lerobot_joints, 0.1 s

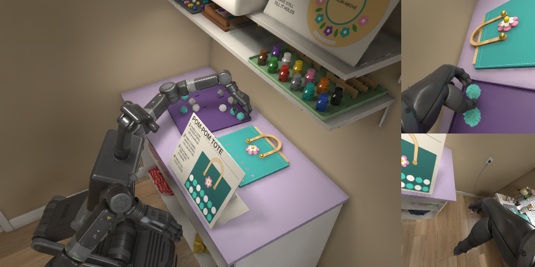R joints 57 111 17 123 118 -94 37, 320 -345 1044, 0 0 -100, 100 0 0, 96, tips 15 -12 123, 21 106 124, 4 106 125, -13 107 122, -28 104 102. L joints 111 69 -78 64 102 -71 -29, 612 517 845, 0 0 -100, -92 39 0, 40, tips 15 -20 124, 24 -75 125, 7 -74 125, -10 -40 66, -21 -39 59. Torso joints 101. Base. Camera 514 -955 2060, -6 73 -68, 100 6 -3
{"right_j1.pos": 57.5, "right_j2.pos": 111.0, "right_j3.pos": 16.9, "right_j4.pos": 123.2, "right_j5.pos": 118.4, "right_j6.pos": -94.0, "right_j7.pos": 36.8, "right_grip.pos": 100, "right_thumb_x.pos": 14.9, "right_thumb_y.pos": -12.0, "right_thumb_z.pos": 123.1, "right_index_x.pos": 21.1, "right_index_y.pos": 105.6, "right_index_z.pos": 124.2, "right_middle_x.pos": 3.9, "right_middle_y.pos": 106.3, "right_middle_z.pos": 125.3, "right_ring_x.pos": -12.6, "right_ring_y.pos": 106.7, "right_ring_z.pos": 121.6, "right_little_x.pos": -28.2, "right_little_y.pos": 104.4, "right_little_z.pos": 102.2, "left_j1.pos": 111.3, "left_j2.pos": 69.2, "left_j3.pos": -78.3, "left_j4.pos": 64.0, "left_j5.pos": 102.2, "left_j6.pos": -71.4, "left_j7.pos": -29.4, "left_grip.pos": 41, "left_thumb_x.pos": 15.3, "left_thumb_y.pos": -19.7, "left_thumb_z.pos": 124.2, "left_index_x.pos": 24.0, "left_index_y.pos": -74.7, "left_index_z.pos": 125.2, "left_middle_x.pos": 6.6, "left_middle_y.pos": -74.3, "left_middle_z.pos": 124.8, "left_ring_x.pos": -10.2, "left_ring_y.pos": -39.9, "left_ring_z.pos": 65.8, "left_little_x.pos": -21.3, "left_little_y.pos": -38.6, "left_little_z.pos": 59.4, "t1.pos": 101.1, "forward.pos": 0.0, "left.pos": 0.0, "turn_left.pos": 0.0}

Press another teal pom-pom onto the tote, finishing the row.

{"right_j1.pos": 57.5, "right_j2.pos": 111.0, "right_j3.pos": 16.9, "right_j4.pos": 123.2, "right_j5.pos": 118.4, "right_j6.pos": -94.0, "right_j7.pos": 36.8, "right_grip.pos": 100, "right_thumb_x.pos": 14.9, "right_thumb_y.pos": -12.0, "right_thumb_z.pos": 123.1, "right_index_x.pos": 21.1, "right_index_y.pos": 105.6, "right_index_z.pos": 124.2, "right_middle_x.pos": 3.9, "right_middle_y.pos": 106.3, "right_middle_z.pos": 125.3, "right_ring_x.pos": -12.6, "right_ring_y.pos": 106.7, "right_ring_z.pos": 121.6, "right_little_x.pos": -28.2, "right_little_y.pos": 104.3, "right_little_z.pos": 102.2, "left_j1.pos": 110.0, "left_j2.pos": 69.6, "left_j3.pos": -78.2, "left_j4.pos": 64.6, "left_j5.pos": 102.5, "left_j6.pos": -70.1, "left_j7.pos": -29.5, "left_grip.pos": 37, "left_thumb_x.pos": 15.2, "left_thumb_y.pos": -21.4, "left_thumb_z.pos": 124.1, "left_index_x.pos": 24.0, "left_index_y.pos": -74.3, "left_index_z.pos": 125.2, "left_middle_x.pos": 6.6, "left_middle_y.pos": -73.9, "left_middle_z.pos": 124.6, "left_ring_x.pos": -10.3, "left_ring_y.pos": -39.9, "left_ring_z.pos": 65.8, "left_little_x.pos": -21.4, "left_little_y.pos": -38.6, "left_little_z.pos": 59.8, "t1.pos": 101.1, "forward.pos": 0.1, "left.pos": -0.1, "turn_left.pos": 0.0}
